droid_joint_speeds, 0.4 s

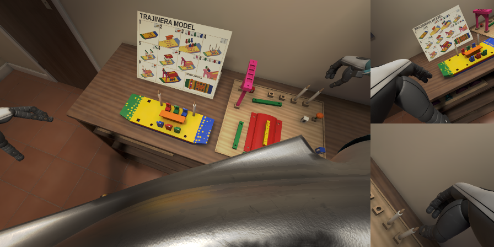R joints -13 55 34 72 62 -53 -14, 342 -700 182, 4 -1 -100, 92 -39 4, 28, tips 15 25 125, 21 68 125, 4 68 125. L joints 2 53 8 113 83 -77 -12, 375 326 263, -16 -25 -96, -84 54 0, 96, tips 15 12 123, 21 -106 124, 4 -106 125. Torso joints 464. Base. Head -17 63. Camera 87 -19 680, 43 -13 -89, -30 -96 0

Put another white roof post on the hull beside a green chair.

[0.10, -0.04, -0.10, -0.17, 0.03, 0.10, -0.14, 0.72, 0.000, 0.000, 0.000, 0.000, 0.000, 0.000, 0.000, 0.000, 0.000, 0.00, 0.00, 0.00, 0.00, 0.00, 0.00, 0.00, 0.00, 0.000, 0.000, 0.000, 0.000, 0.000, 0.000, 0.000, 0.000, 0.000, 0.000, 0.000, 0.000, 0.000, 0.00, 0.00]
